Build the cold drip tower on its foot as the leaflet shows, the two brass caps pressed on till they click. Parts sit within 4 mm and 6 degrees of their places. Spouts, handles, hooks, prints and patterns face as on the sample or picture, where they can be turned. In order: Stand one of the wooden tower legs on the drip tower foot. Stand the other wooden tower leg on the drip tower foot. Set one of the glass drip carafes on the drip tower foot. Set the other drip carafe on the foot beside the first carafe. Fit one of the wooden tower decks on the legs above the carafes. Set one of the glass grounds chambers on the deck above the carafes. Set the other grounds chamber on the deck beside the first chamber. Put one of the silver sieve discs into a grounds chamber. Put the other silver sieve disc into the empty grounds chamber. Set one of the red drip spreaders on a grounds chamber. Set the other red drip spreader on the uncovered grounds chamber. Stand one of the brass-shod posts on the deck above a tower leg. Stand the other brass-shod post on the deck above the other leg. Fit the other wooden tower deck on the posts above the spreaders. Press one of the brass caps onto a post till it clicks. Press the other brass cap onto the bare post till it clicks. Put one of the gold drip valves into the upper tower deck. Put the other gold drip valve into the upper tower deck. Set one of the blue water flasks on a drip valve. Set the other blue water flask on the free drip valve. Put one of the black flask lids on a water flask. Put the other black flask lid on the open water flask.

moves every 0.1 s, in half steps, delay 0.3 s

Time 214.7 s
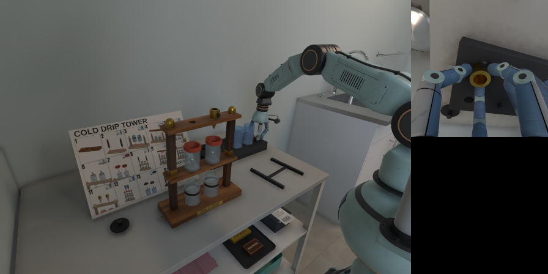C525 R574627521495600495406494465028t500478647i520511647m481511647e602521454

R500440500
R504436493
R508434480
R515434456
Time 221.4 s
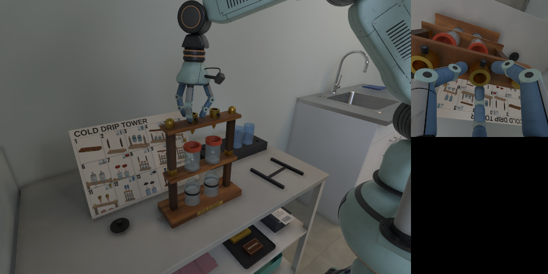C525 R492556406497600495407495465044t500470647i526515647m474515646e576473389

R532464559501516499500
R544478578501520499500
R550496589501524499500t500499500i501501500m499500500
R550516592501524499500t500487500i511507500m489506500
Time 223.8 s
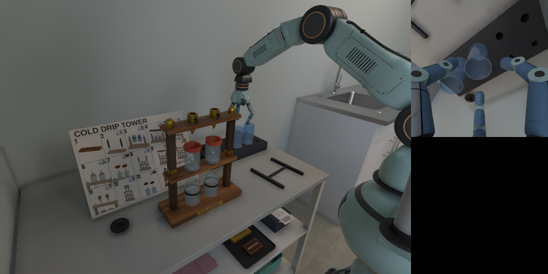C525 R543597499499600500415500552072t500456647i538522647m462522647e588495434

hold
hold
R500500500t500501500i499499500m501499500
R500504500t500505500i496497500m504497500
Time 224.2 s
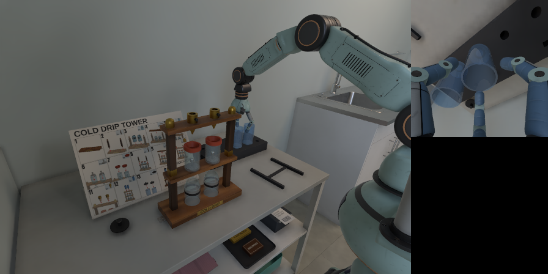C525 R543606500500600500415499553072t500456647i538522647m462522647e587500437

R500510500
R500512500t500505500i496497500m504498500
R499510499t500505500i495498500m504498500
R499506499t500505500i495498500m504498500
Rt500505500i495498500m504498500
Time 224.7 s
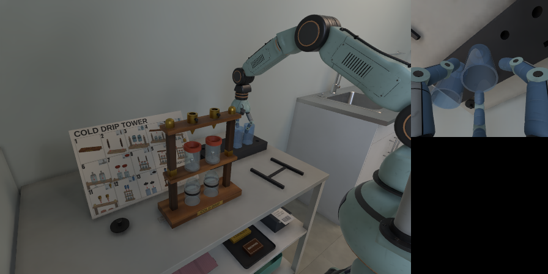C525 R543606500500600501415499553066t500459647i536520647m464520647e587501437

Rt500505500i495497500m504498500
Rt500505500i496497500m504498500
Rt500501500i499499500m501499500
Rt500507498i491495497m509495497
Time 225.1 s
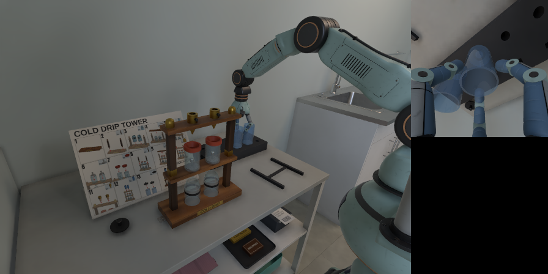C525 R543608500500600501415499553055t500465647i531518647m469518647e586502438

R500498500t500513495i483490493m517490493
R500486500t500518493i478487490m522487491
R500468500t500517494i479488491m520488492
R497448497m520488492
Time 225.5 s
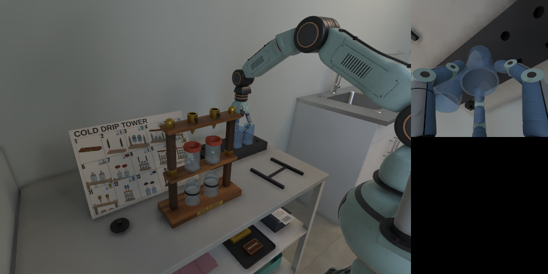C525 R543608500500600501415499553052t500466647i529517647m470517647e586501438

R494430489
R487416473
R481410457
R475410445
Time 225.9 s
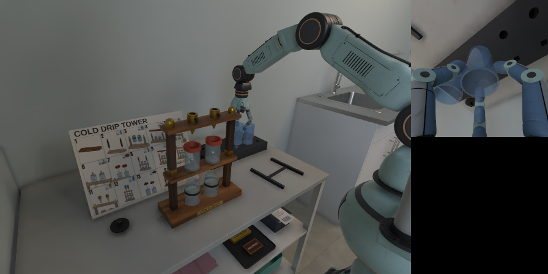C525 R543602500499600501415499553049t500468646i528517646m471517646e587498436

R472416440
R468418436
R467422433
R466422431
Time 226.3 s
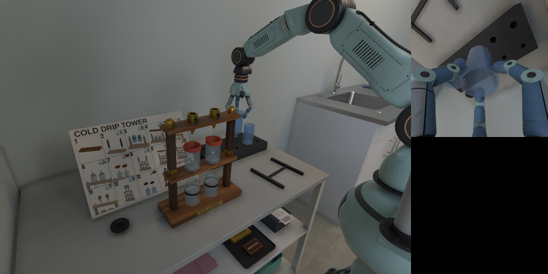C525 R539583491499600501415499553049t500468646i528517646m471517646e589487427

R466424431
R466426431
R466426431
R466426429
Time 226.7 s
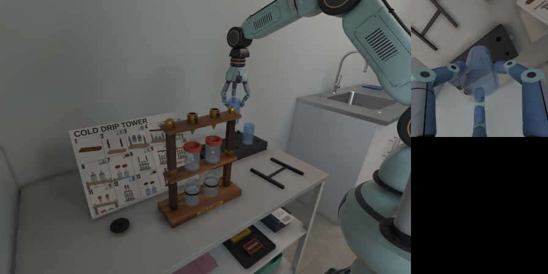C525 R532566477499600501415499553049t500468646i528517646m471517646e590476416

R466426429
R467426430
R469426429
R470428427
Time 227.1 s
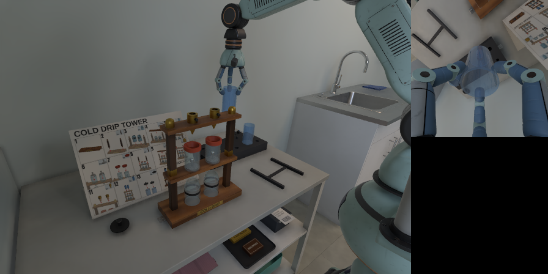C525 R525549461499600501415499553049t500468646i528517646m471517646e591470407

R472430426
R473434421
R473440419
R474456417
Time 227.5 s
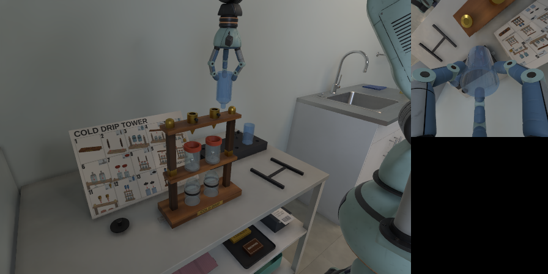C525 R518533445499600501415499553049t500468646i528517646m471517646e592466399

R474474423
R480492442
R488504463
R495506482
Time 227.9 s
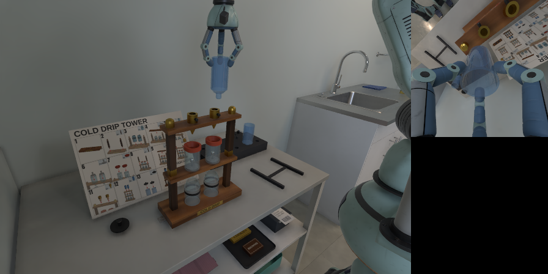C525 R512521428500600501415499553049t500468646i528517646m471517646e591464392

hold
R500500500
hold
R500502500
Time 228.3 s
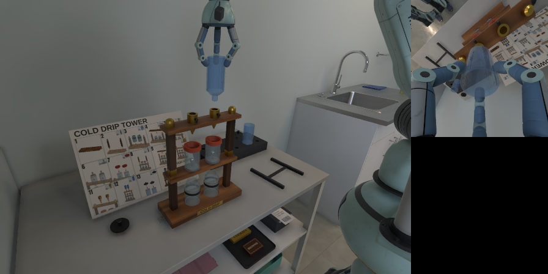C525 R509520418500600501415499553049t500468646i528517646m471517646e591463389

R500510500
R501520499
R501526499
R501528499
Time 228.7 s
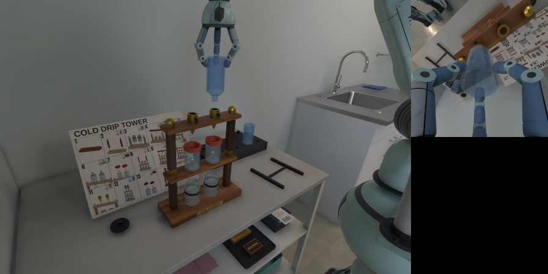C525 R509521418500600500415499553049t500468646i528517646m471517646e591463389

R501526499
R501524499m520487492
R500524500
R501526501
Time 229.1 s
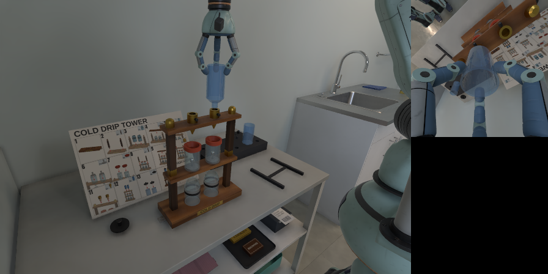C525 R509526418500600500415500553049t500468646i528517646m471517646e591463389

R500528500
R500524500
R500518500
hold
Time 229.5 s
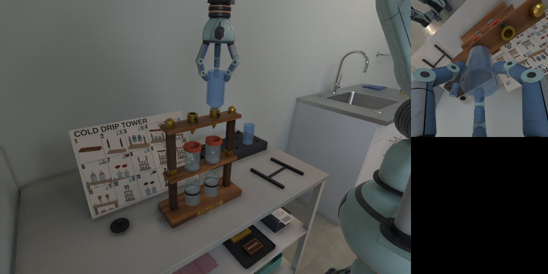C525 R510531418499600501415499553049t500468646i527517646m471517646e592463389

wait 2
R500506500500500500500
R500500500t500512496i485490494m515490494
R500498500t500504499i495497499m505497499
R500498500t500499500i501501500m499500500
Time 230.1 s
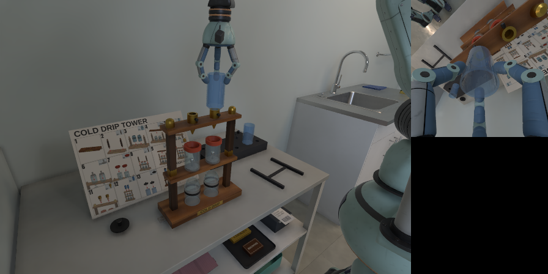C525 R510532418499600501415499553049t500468646i527517646m471517646e592463389

R500498500t500497500i503502500m498502500
R500498500t500495500i504502500m496502500
Rt500491500i508504500m492505500
Rm494503500
Ri505502500
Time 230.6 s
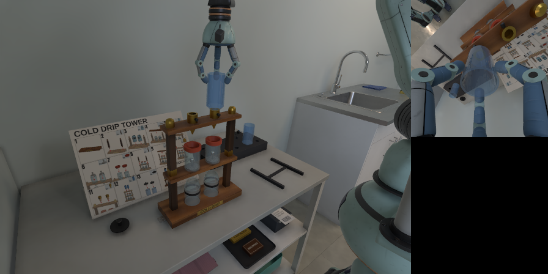C525 R510532418499600501415499553055t500465646i530518646m469518646e592463388

Rt500499500
R500490500
R500476500
R502464504
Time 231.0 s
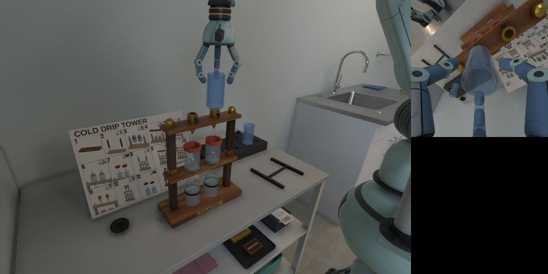C525 R510532418499600501415499553069t500457646i537521646m463521646e592463388

R504456507
R513456527500502500500
R525466549
R537486571500502500500
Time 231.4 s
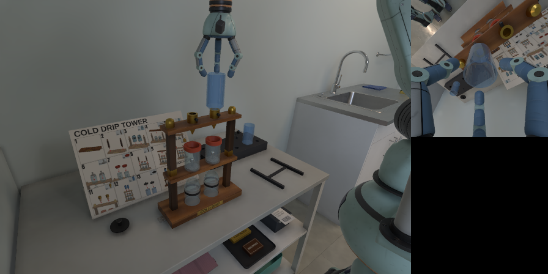C525 R510526418499600501415499553069t500457646i537521646m463521646e592463388

R547506587500504500500
R550528592
R549546588501504499500
R544558581
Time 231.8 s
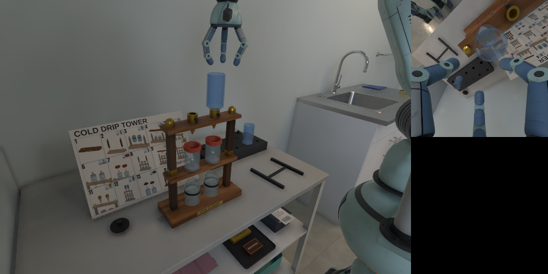C525 R516520430499600500416499555069t500457646i537521646m463521646e594462391

R541566578500502500500t500498500i502501500m499501500
R541570576500504500500
R541574573
R540572571501504499500
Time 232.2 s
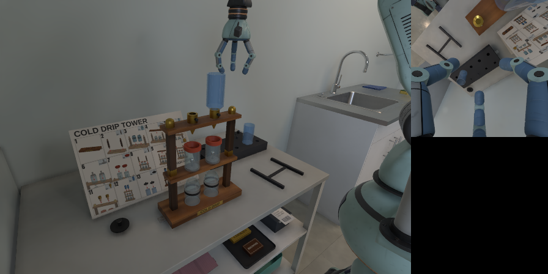C525 R526531449499600500417499556069t500457646i537521646m463521646e597463397

R540574571
R540576571503504500500
R538574573
R538570573500502500500
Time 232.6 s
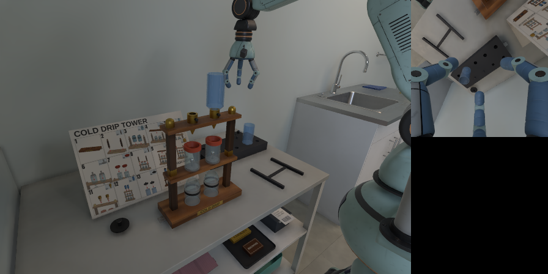C525 R535547465499600500419500559072t500456646i538522646m462522646e597466405

R540570574500504500500
R540572574
R538572573501504499500
R538572573
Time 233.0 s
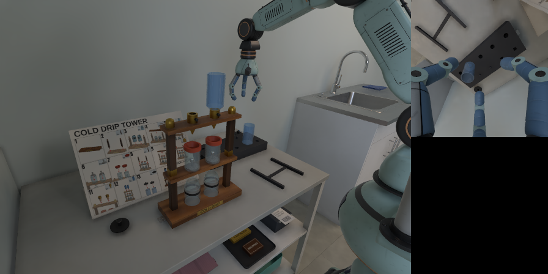C525 R544563481499600500420500561072t500456646i538522646m462522646e596472415

R538574573501504501500
R535578570
R532584564
R525584546501502499500
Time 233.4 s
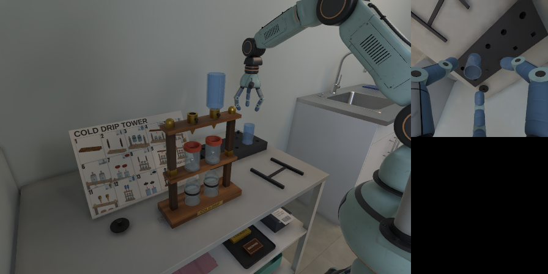C525 R552579498500600500422500563072t500456646i538522646m462522646e595482428

R515580528
R506564514
R502548504
R500526500
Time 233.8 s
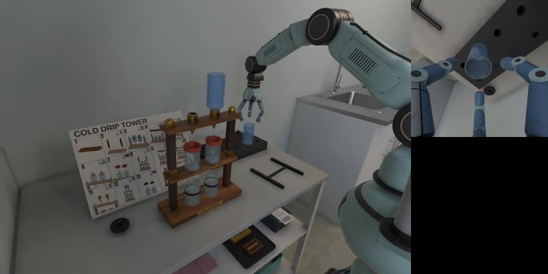C525 R558597510500600500423500564072t500456646i538522646m462522646e595496439

R499510499
hold
R501500499
Rt500501500i499500500m501499500
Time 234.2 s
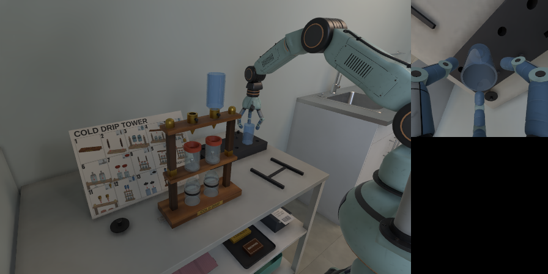C525 R559605511500600500423500564072t500456646i538522646m462522646e594502443

R500502500t500505500i496498500m504498500
R499508501
R500512500t500505500i496498500m504498500
R500512500t500505500i496497500m504498500
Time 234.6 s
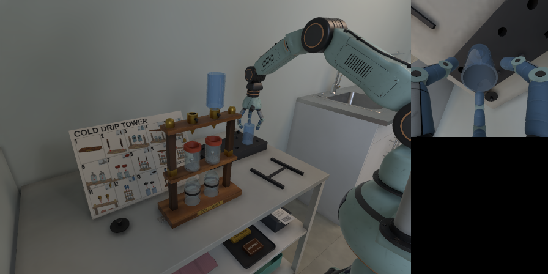C525 R559606511500600500423500564072t500456646i538522646m462522646e594502443

R500506500t500505500i496498500m504498500
R500502500t500505500i496498500m504498500
Rt500505500i496498500m504498500
Rt500505500i496498500m504498500
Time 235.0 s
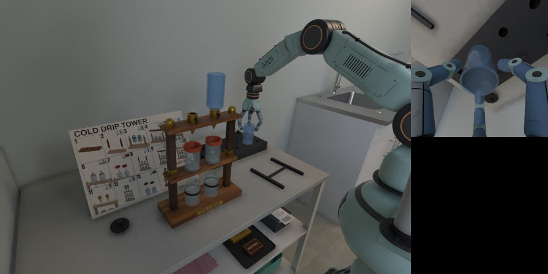C525 R559608511500600500423500564060t500462646i534520646m467520646e594503443

Rt500499500i496498500m504497500
Rt500503499i496497499m504497499
Rt500510497i488493496m512493496
R500492500t500517494i481489492m519489492
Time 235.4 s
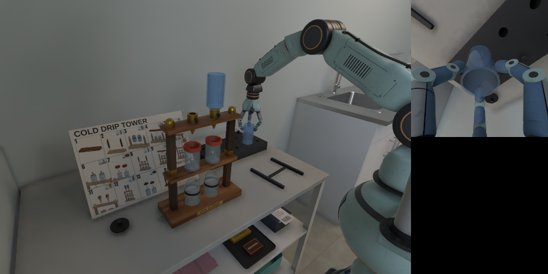C525 R559608511500600500423500564053t500467647i530518647m470518647e594503443

R500478500t500518494i480489492m520488492
R500458497t500516494
R501442493
R500430477i481488492
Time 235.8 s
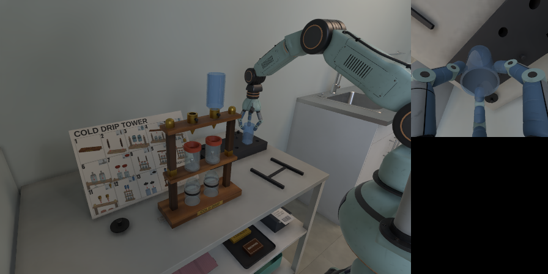C525 R559607511500600500423500564050t500468646i529517646m471517646e594503443

R498422453
R496422435
R496428424
R494432417
